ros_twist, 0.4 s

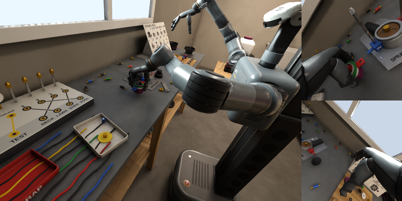R 479 -355 295, 0 0 -100, 100 0 0, 96, tips 17 -13 122, 29 106 123, 6 107 125, -18 107 121. L 591 86 52, 2 14 -99, -99 15 1, 50, tips 17 -8 124, 26 -74 125, 6 -75 125, -13 -42 56. Base. Camera 365 735 442, 18 -80 -57, -94 -30 13

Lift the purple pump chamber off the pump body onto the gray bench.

right_twist: {linear: {x: 0.000, y: 0.000, z: 0.000}, angular: {x: 0.00, y: 0.00, z: 0.00}}
right_gripper: {position: 0.096}
right_thumb: {thumb_x: 0.000, thumb_y: 0.000, thumb_z: 0.000}
right_index: {index_x: 0.000, index_y: 0.000, index_z: 0.000}
right_middle: {middle_x: 0.000, middle_y: 0.000, middle_z: 0.000}
right_ring: {ring_x: 0.000, ring_y: 0.000, ring_z: 0.000}
left_twist: {linear: {x: -0.001, y: 0.001, z: -0.052}, angular: {x: 0.00, y: 0.00, z: 0.00}}
left_gripper: {position: 0.035}
left_thumb: {thumb_x: 0.000, thumb_y: 0.000, thumb_z: 0.000}
left_index: {index_x: 0.000, index_y: 0.000, index_z: 0.000}
left_middle: {middle_x: 0.000, middle_y: 0.000, middle_z: 0.000}
left_ring: {ring_x: 0.000, ring_y: 0.000, ring_z: 0.000}
cmd_vel: {linear: {x: 0.000, y: 0.000}, angular: {z: 0.000}}
